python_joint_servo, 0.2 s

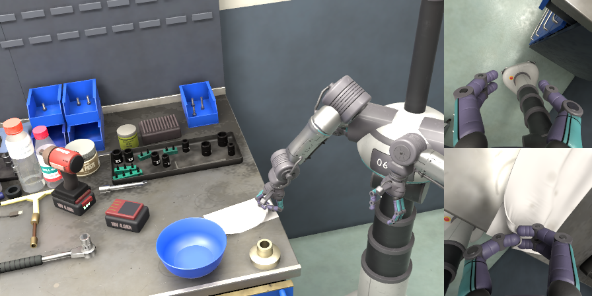R joints 141 -21 -23 129 -138 20 -139, 268 -271 20, 2 -30 -95, 6 -95 31, 0, tips 0 -4 83, 8 4 85, -8 3 84. L joints 101 26 106 125 96 96 -11, 259 30 132, 23 -13 -97, -35 -94 5, 45, tips 0 29 96, 8 -27 97, -8 -28 97. Torso joints 316. Camera 1176 256 985, -66 -48 -58, -55 83 -7
right.servo_j([2.453, -0.372, -0.407, 2.244, -2.406, 0.345, -2.431])
right.gripper.move(0.000)
right.move_thumb(0.000, -0.004, 0.083)
right.move_index(0.008, 0.004, 0.085)
right.move_middle(-0.008, 0.003, 0.084)
left.servo_j([1.759, 0.460, 1.849, 2.177, 1.670, 1.674, -0.183])
left.gripper.move(0.045)
left.move_thumb(0.000, 0.029, 0.096)
left.move_index(0.008, -0.027, 0.097)
left.move_middle(-0.008, -0.028, 0.097)
torso.move(0.316)

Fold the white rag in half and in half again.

right.servo_j([2.437, -0.390, -0.370, 2.248, -2.412, 0.302, -2.391])
right.move_thumb(0.000, 0.000, 0.080)
right.move_index(0.008, 0.000, 0.082)
right.move_middle(-0.008, 0.001, 0.082)
left.servo_j([1.759, 0.459, 1.849, 2.177, 1.669, 1.674, -0.183])
left.move_middle(-0.008, -0.029, 0.097)
